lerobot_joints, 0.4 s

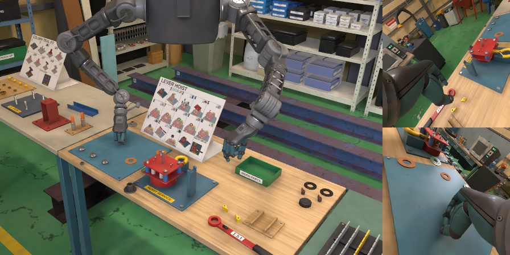R joints -18 64 -64 113 -42 -51 112, 176 -287 -3, 0 1 -100, 100 -8 0, 6, tips 18 31 107, 18 60 109, 6 43 74, -10 41 66. L joints 63 25 -68 48 98 -60 -63, 667 165 215, -1 0 -100, -32 95 1, 17, tips 15 -25 125, 15 -70 125, 6 -43 74, -10 -40 66. Torso joints 605. Base. Camera 1833 -68 947, -88 6 -46, 6 100 2
{"right_j1.pos": -18.2, "right_j2.pos": 63.9, "right_j3.pos": -63.8, "right_j4.pos": 113.0, "right_j5.pos": -41.7, "right_j6.pos": -50.6, "right_j7.pos": 111.6, "right_grip.pos": 6, "right_thumb_x.pos": 17.6, "right_thumb_y.pos": 30.9, "right_thumb_z.pos": 106.8, "right_index_x.pos": 18.3, "right_index_y.pos": 59.6, "right_index_z.pos": 108.5, "right_middle_x.pos": 6.0, "right_middle_y.pos": 43.4, "right_middle_z.pos": 74.0, "right_ring_x.pos": -9.8, "right_ring_y.pos": 40.5, "right_ring_z.pos": 65.6, "left_j1.pos": 62.6, "left_j2.pos": 25.2, "left_j3.pos": -68.1, "left_j4.pos": 48.1, "left_j5.pos": 98.2, "left_j6.pos": -60.0, "left_j7.pos": -62.6, "left_grip.pos": 17, "left_thumb_x.pos": 15.2, "left_thumb_y.pos": -24.8, "left_thumb_z.pos": 124.5, "left_index_x.pos": 15.4, "left_index_y.pos": -69.5, "left_index_z.pos": 125.4, "left_middle_x.pos": 6.0, "left_middle_y.pos": -43.3, "left_middle_z.pos": 74.3, "left_ring_x.pos": -10.0, "left_ring_y.pos": -39.9, "left_ring_z.pos": 65.8, "t1.pos": 605.3, "forward.pos": 0.0, "left.pos": 0.0, "turn_left.pos": 0.0}

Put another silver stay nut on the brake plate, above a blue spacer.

{"right_j1.pos": -18.2, "right_j2.pos": 63.9, "right_j3.pos": -63.8, "right_j4.pos": 113.0, "right_j5.pos": -41.7, "right_j6.pos": -50.6, "right_j7.pos": 111.6, "right_grip.pos": 0, "right_thumb_x.pos": 17.8, "right_thumb_y.pos": 35.5, "right_thumb_z.pos": 103.9, "right_index_x.pos": 19.2, "right_index_y.pos": 54.7, "right_index_z.pos": 105.4, "right_middle_x.pos": 6.0, "right_middle_y.pos": 43.4, "right_middle_z.pos": 71.0, "right_ring_x.pos": -9.8, "right_ring_y.pos": 40.5, "right_ring_z.pos": 62.6, "left_j1.pos": 62.6, "left_j2.pos": 25.2, "left_j3.pos": -68.1, "left_j4.pos": 48.1, "left_j5.pos": 98.2, "left_j6.pos": -60.0, "left_j7.pos": -62.6, "left_grip.pos": 17, "left_thumb_x.pos": 15.1, "left_thumb_y.pos": -25.0, "left_thumb_z.pos": 124.5, "left_index_x.pos": 15.1, "left_index_y.pos": -68.9, "left_index_z.pos": 125.4, "left_middle_x.pos": 5.9, "left_middle_y.pos": -43.5, "left_middle_z.pos": 73.9, "left_ring_x.pos": -10.0, "left_ring_y.pos": -40.0, "left_ring_z.pos": 65.7, "t1.pos": 605.2, "forward.pos": 0.0, "left.pos": 0.0, "turn_left.pos": 0.0}
